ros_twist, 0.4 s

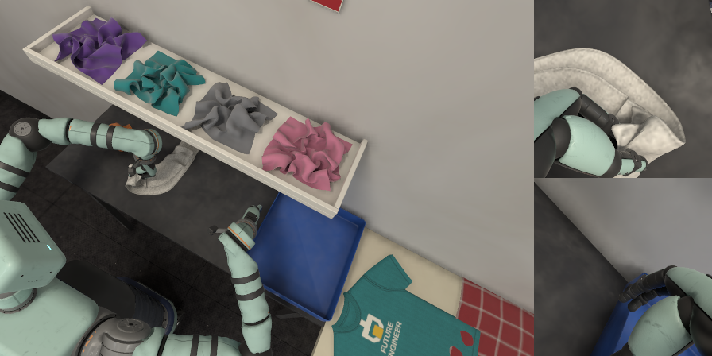R 556 -338 907, 9 0 -100, 100 0 9, 68, tips 12 -1 105, 18 79 105, 3 79 105. L 524 91 852, -43 66 -61, -33 52 79, 3, tips 13 -27 106, 18 -42 105, 4 -42 106. Base. Camera 281 -426 1776, 45 11 -89, 45 -89 12

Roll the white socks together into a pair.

right_twist: {linear: {x: 0.000, y: 0.000, z: 0.000}, angular: {x: 0.00, y: 0.00, z: 0.00}}
right_gripper: {position: 0.068}
right_thumb: {thumb_x: 0.000, thumb_y: 0.000, thumb_z: 0.000}
right_index: {index_x: 0.000, index_y: 0.000, index_z: 0.000}
right_middle: {middle_x: 0.000, middle_y: 0.000, middle_z: 0.000}
left_twist: {linear: {x: 0.015, y: -0.023, z: -0.011}, angular: {x: 0.05, y: 0.02, z: 0.00}}
left_gripper: {position: 0.000}
left_thumb: {thumb_x: 0.000, thumb_y: 0.000, thumb_z: 0.000}
left_index: {index_x: 0.000, index_y: 0.000, index_z: 0.000}
left_middle: {middle_x: 0.000, middle_y: 0.000, middle_z: 0.000}
cmd_vel: {linear: {x: 0.000, y: 0.000}, angular: {z: 0.000}}
